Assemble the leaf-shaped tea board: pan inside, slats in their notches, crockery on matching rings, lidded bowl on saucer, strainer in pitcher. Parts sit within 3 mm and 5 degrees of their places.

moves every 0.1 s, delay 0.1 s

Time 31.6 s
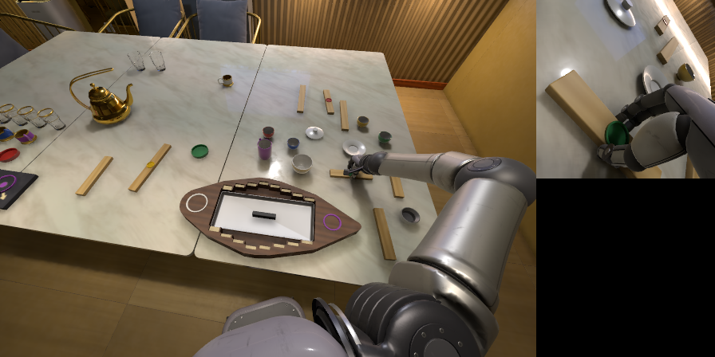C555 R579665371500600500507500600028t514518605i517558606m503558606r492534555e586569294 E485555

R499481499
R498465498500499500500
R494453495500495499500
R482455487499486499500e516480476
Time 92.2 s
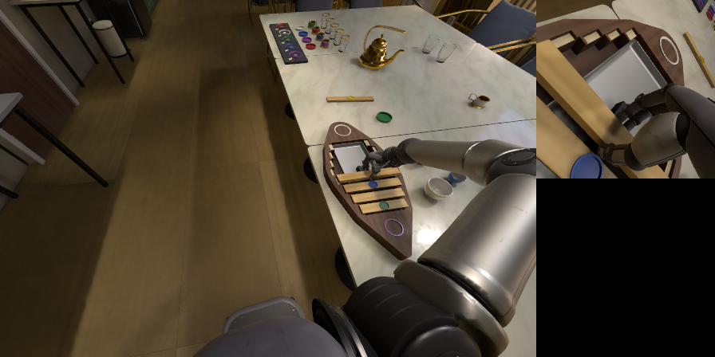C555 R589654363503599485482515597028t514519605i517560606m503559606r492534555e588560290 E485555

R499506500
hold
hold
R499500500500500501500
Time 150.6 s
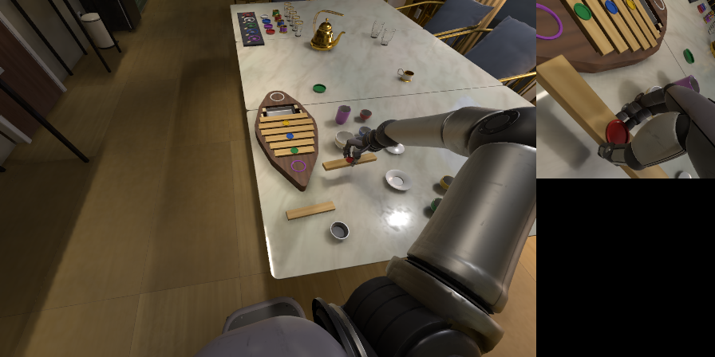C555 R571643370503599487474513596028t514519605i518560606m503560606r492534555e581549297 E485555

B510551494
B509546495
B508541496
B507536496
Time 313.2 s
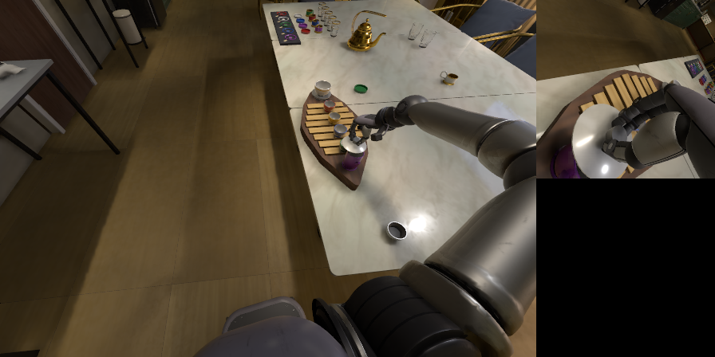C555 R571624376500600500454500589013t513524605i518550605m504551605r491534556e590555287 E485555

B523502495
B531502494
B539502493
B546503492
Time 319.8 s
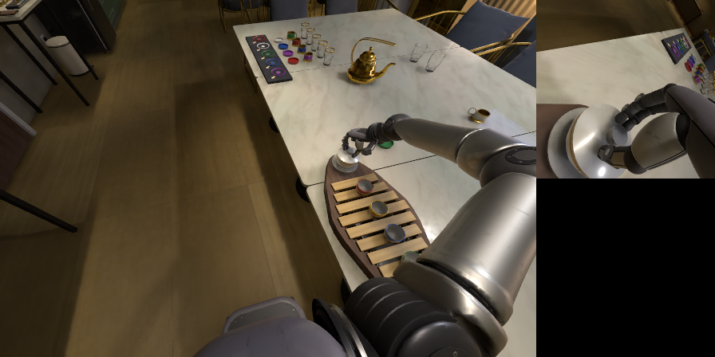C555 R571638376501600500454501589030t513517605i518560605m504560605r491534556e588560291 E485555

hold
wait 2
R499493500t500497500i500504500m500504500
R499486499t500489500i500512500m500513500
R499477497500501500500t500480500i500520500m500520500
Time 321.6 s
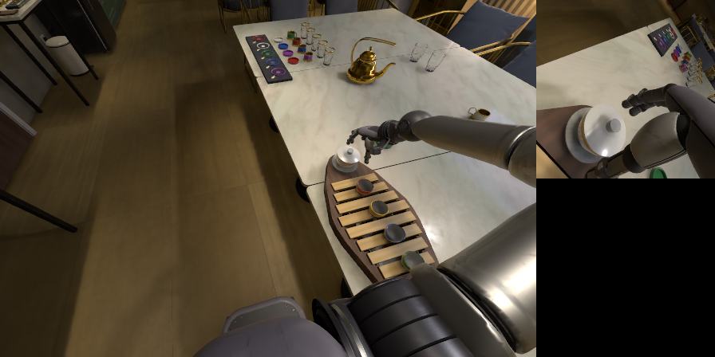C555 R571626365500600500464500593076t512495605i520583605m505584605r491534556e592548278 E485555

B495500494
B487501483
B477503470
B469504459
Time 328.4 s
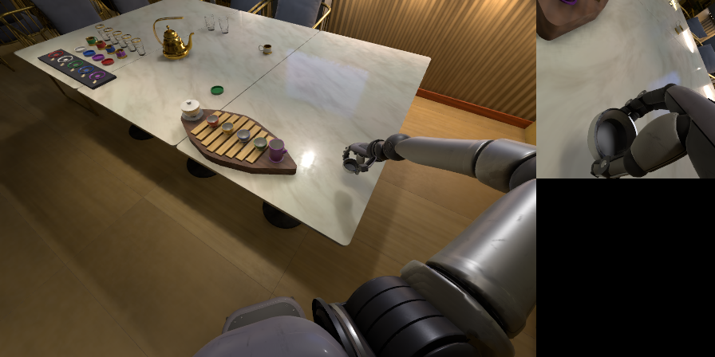C555 R570641365500600500465500594055t511504605i517571605m504572605r491534556e591556285 E485555

R439469519500489500500
R428480522500487500500
R424487523500486500500i500500501m499499500
R422490523500486500500
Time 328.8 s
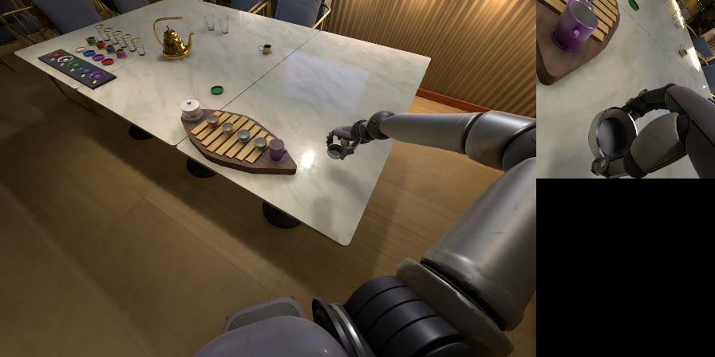C555 R552630371500600500454500589055t512505605i517572605m504573605r491534556e585548289 E485555

R422491523500486501500m498498500
R422491523500486501500i501496500m499496499
R424491522500486501500i501494500m499495499
R428491520500487501500i500493500m501493499
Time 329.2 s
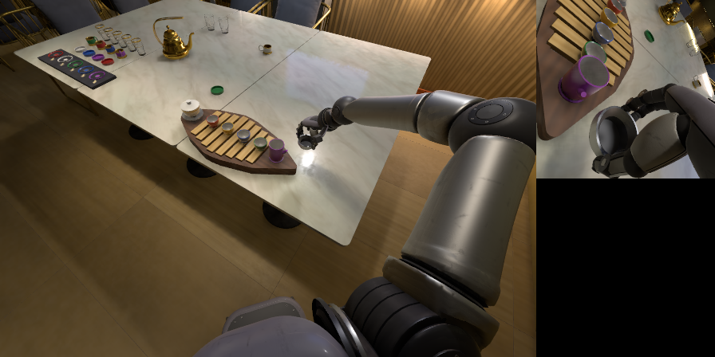C555 R528628379501600500441501581054t512507605i518574606m502573605r491534556e572548300 E485555

R440493516500489501500
R454494512500492501500
R468496508501494500500
R479496505501496500500
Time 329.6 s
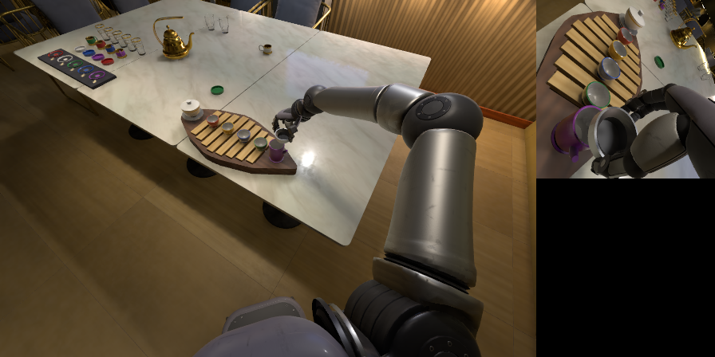C555 R510626384500600499432501573054t512505605i518572606m503571605r491534556e560552308 E485555

hold
hold
hold
hold
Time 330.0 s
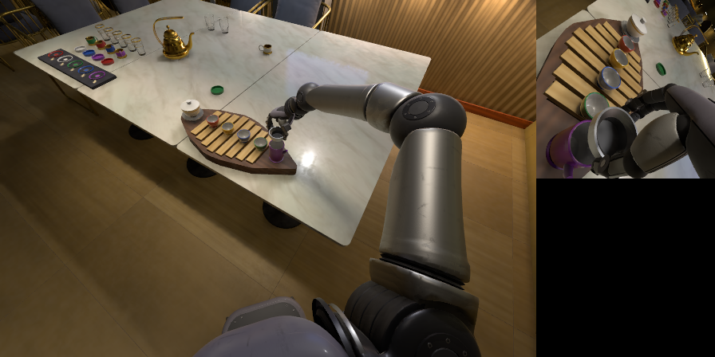C555 R506625386500600500430500571054t512505605i518572606m503571605r491534556e557553310 E485555

R499499499
hold
R499504500
R499512501499500500500
R499518501
R500520500
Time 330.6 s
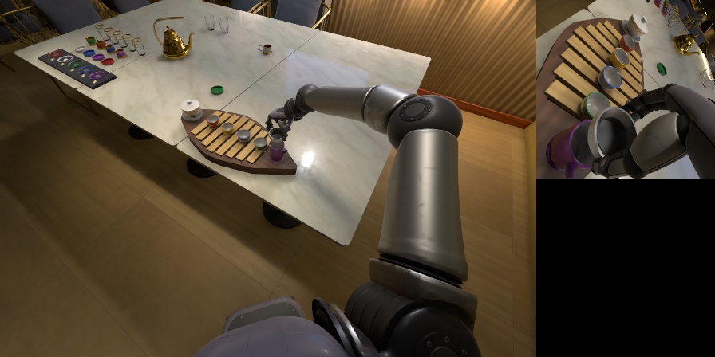C555 R506627386500600499430500571054t512505605i518572606m503571605r491534556e556554311 E485555

R500516499
hold
hold
hold
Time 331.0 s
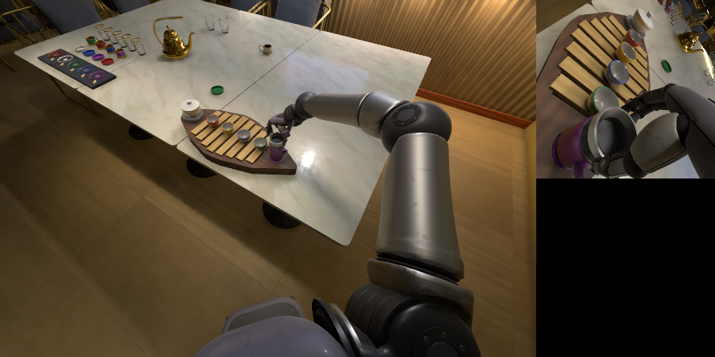C555 R506632386500600499430501571054t512505605i518572606m503571605r491534556e555557311 E485555

hold
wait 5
R500505499
R500510499
R500513499
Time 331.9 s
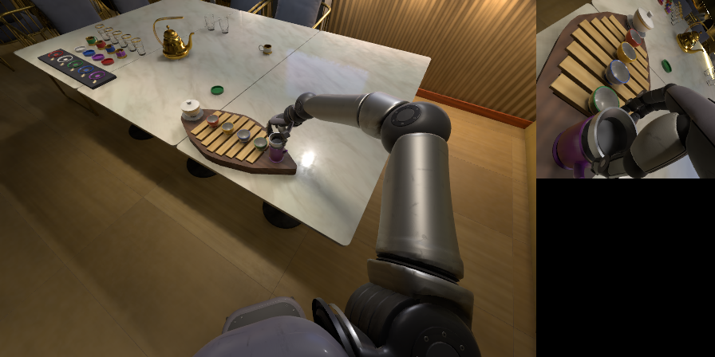C555 R506633386500600499430501571054t512505605i518572606m503571605r491534556e555558312 E485555

R499512499
hold
hold
hold
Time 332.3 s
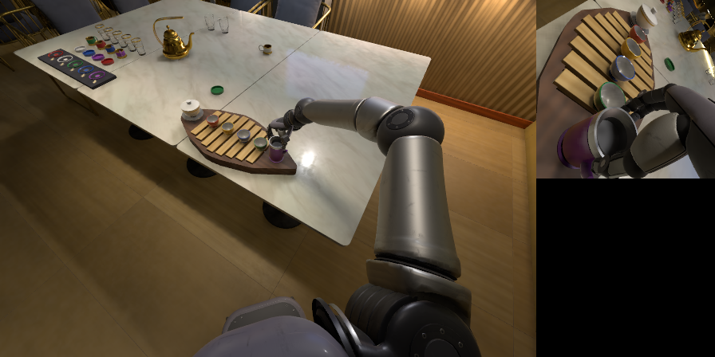C555 R506637386500600499430501571054t512505605i518572606m503571605r491534556e555560312 E485555

hold
Rt500506500i499500500m500501500
Rt500502500i499500500m500501500
Rt500499500i500501500
Rt500497500i500501500m500501500
Rt500496500i500503500m500502500
Rt500495500i500504500m500504500
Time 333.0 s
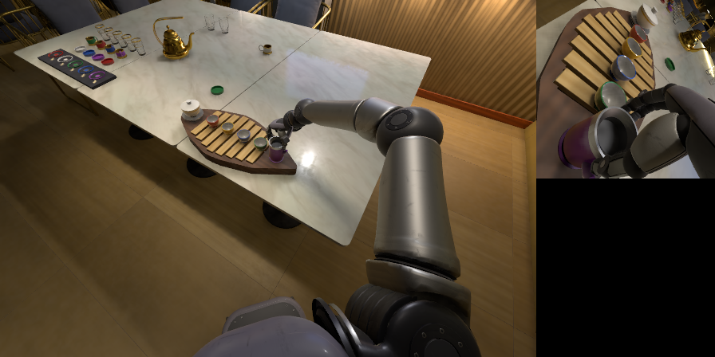C555 R506637386500600499430501571057t512504605i518574606m503573605r491534556e555560312 E485555

Ri501505500m501508500
Rt500497500i502504500m502506500
Ri502503500m502504500
Rt501499500
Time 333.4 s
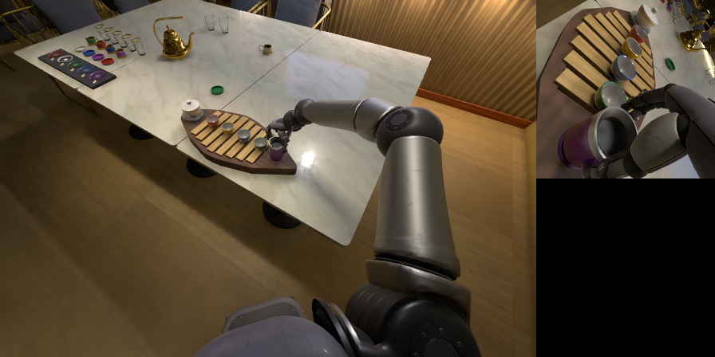C555 R506637386500600499430501571068t512499605i519579606m503580605r491534556e555560312 E485555

Rm501501500
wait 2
R500493499t500496500i500504500m500504500
R500485499
R500472499
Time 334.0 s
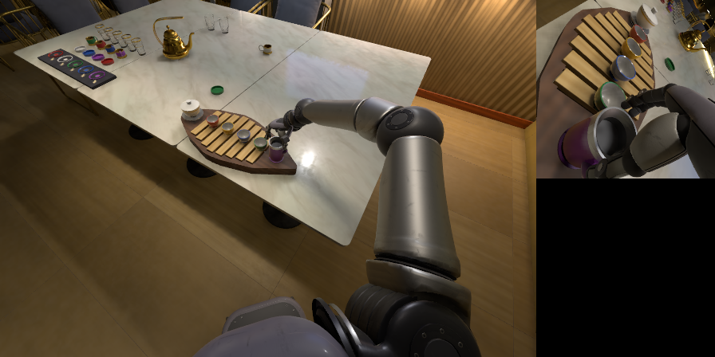C555 R506637386500600499430501571074t513496605i520583606m505583605r491534556e555560312 E485555

R500461497
R500451488e513470487
R501449475
R503458457
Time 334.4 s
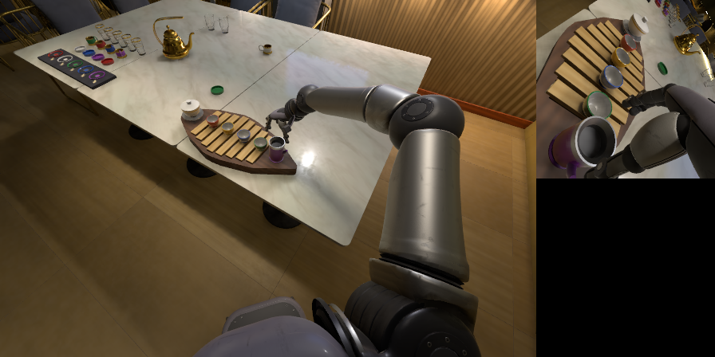C555 R507625384500600499430501571078t513494605i520584606m505585605r491534556e557554310 E485555

R505471443
R505483438
R505490442
R503494454
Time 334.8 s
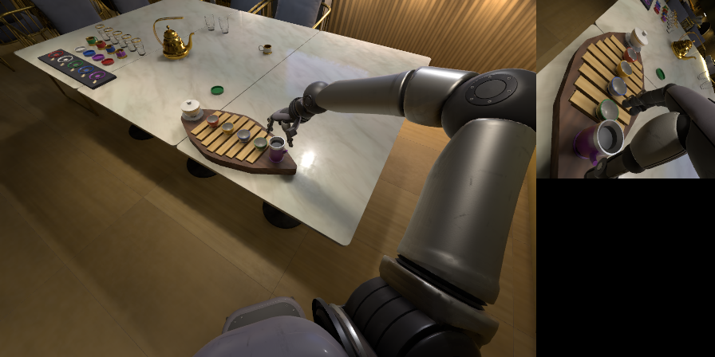C555 R508615368500600500430500571078t513494605i520584606m505585605r491534556e564540301 E485555

R502496467
R501497481
hold
hold
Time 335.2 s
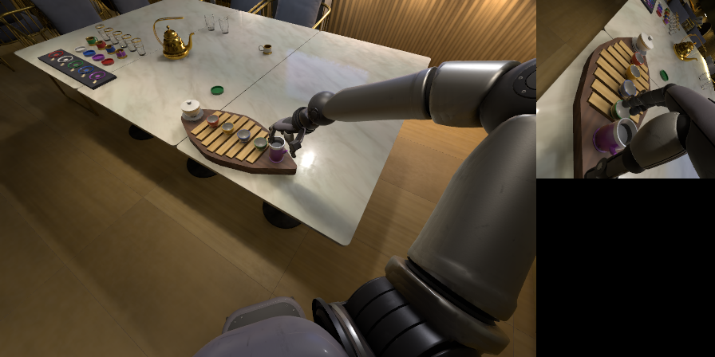C555 R509614358500600499430500571078t513494605i520584606m505585605r491534556e566532294 E485555

hold
hold
hold
hold
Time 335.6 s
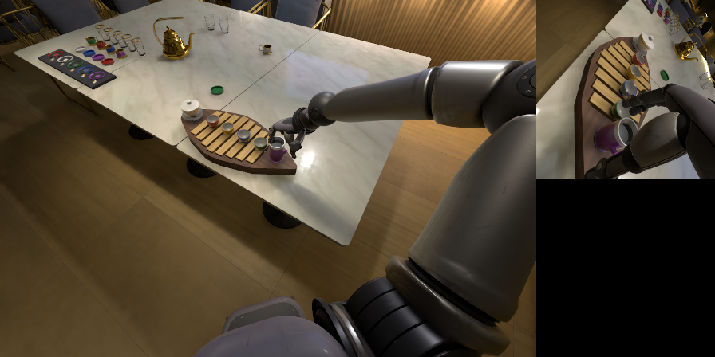C555 R509614358500600499430501571078t513494605i520584606m505585605r491534556e567532294 E485555

hold
hold
hold
hold
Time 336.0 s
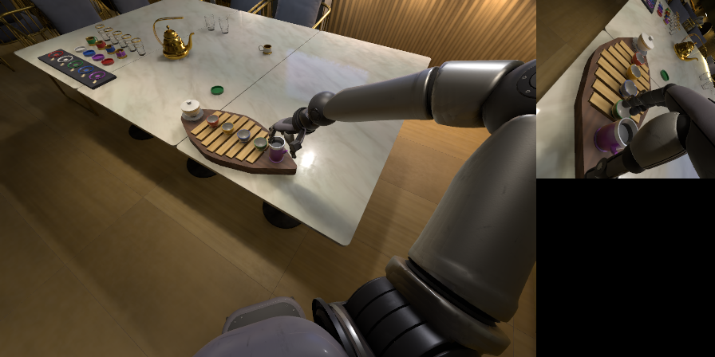C555 R509614358500600499430501571078t513494605i520584606m505585605r491534556e567532294 E485555

done
